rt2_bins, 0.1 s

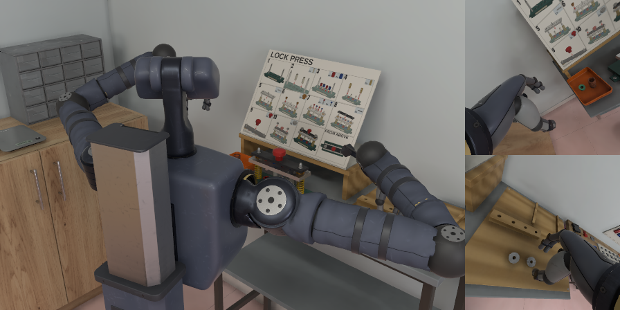R 406 -401 870, 0 0 -100, 85 -53 0, 46, tips 15 16 124, 24 77 126, 6 78 125, -10 40 66, -22 40 59. L 573 274 1001, 0 0 -100, -96 29 0, 73, tips 15 -3 124, 24 -91 126, 6 -91 125, -10 -40 66, -22 -39 59. Base. Camera -777 -562 1561, 81 42 -42, 46 -89 -1

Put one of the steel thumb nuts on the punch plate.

0 128 127 124 128 128 128 133 128 128 128 128 128 128 128 128 128 128 128 128 128 128 128 128 128 128 128 128 128 59 128 128 128 128 128 128 128 128 128 128 128 128 128 128 128 128 128 128
